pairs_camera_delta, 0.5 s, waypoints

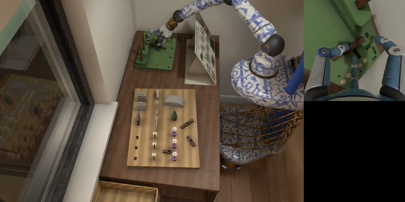R 36 -397 1836, -50 44 75, -25 -90 36, 59, tips 0 -25 147, 54 31 147, -21 12 147. Base. Camera 1299, -4 -61 -79

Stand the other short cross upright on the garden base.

position x=+1 y=+21 z=+21 rotation rx=+0.6 ry=-0.8 rz=-0.7 grip=+1 thumb thumb_x=+0 thumb_y=+1 thumb_z=+0 index index_x=+0 index_y=+0 index_z=+0 middle middle_x=+1 middle_y=-1 middle_z=+0
